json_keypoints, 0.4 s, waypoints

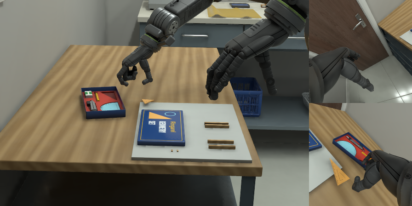R 550 -279 41, -4 13 -99, 99 14 -2, 25, tips 13 13 90, 13 66 91, 5 37 62, -9 34 55, -18 33 50. L 436 365 236, 0 0 -100, -100 0 0, 81, tips 13 10 103, 18 -89 104, 3 -90 105, -11 -90 102, -24 -88 86. Base. Camera 673 1121 486, -12 -94 -33, -99 12 2
{"right": {"points": [555.2, -294.4, 160.1, 527.7, -282.2, 41.8, 572.5, -275.7, 40.7], "thumb": [13.0, 13.3, 90.4], "index": [13.2, 65.6, 91.2], "middle": [5.5, 36.9, 62.3], "ring": [-8.6, 34.2, 55.1], "little": [-18.1, 32.9, 49.8]}, "left": {"points": [436.1, 365.1, 355.9, 385.5, 365.0, 236.0, 486.1, 365.0, 235.8], "thumb": [12.6, 10.4, 103.3], "index": [17.7, -89.0, 104.3], "middle": [3.3, -89.5, 105.2], "ring": [-10.5, -90.1, 102.1], "little": [-23.6, -87.9, 85.7]}, "base": [0.0, 0.0, 0.000]}

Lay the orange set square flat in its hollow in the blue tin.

{"right": {"points": [511.8, -281.7, 138.8, 492.2, -260.0, 20.3, 537.3, -260.1, 21.4], "thumb": [13.0, 13.1, 90.9], "middle": [5.5, 36.9, 62.4], "ring": [-8.6, 34.2, 54.7], "little": [-17.9, 32.9, 49.8]}, "left": {"points": [436.2, 365.0, 355.9, 385.7, 365.0, 235.9, 486.3, 365.0, 235.8]}, "base": [0.1, -0.2, 0.000]}
